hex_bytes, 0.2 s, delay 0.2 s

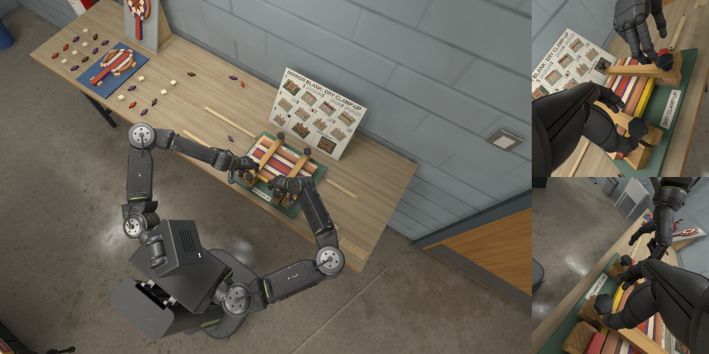R 44 1208 452, 0 100 0, -83 0 56, 50, tips 13 8 104, 20 70 105, 5 71 106, -8 34 55, -18 33 50. L -80 1208 538, 0 100 0, -92 0 -39, 50, tips 12 -8 104, 20 -70 105, 5 -70 105, -8 -34 56, -18 -33 50. Base. Camera 1355, 0 92 39, 100 0 0

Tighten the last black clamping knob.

8018007EC7FC80162560D80080080080080080080080080080080080080080080080B8037F37FB7FF639619800800800800800800800800800800800800800800800800800800
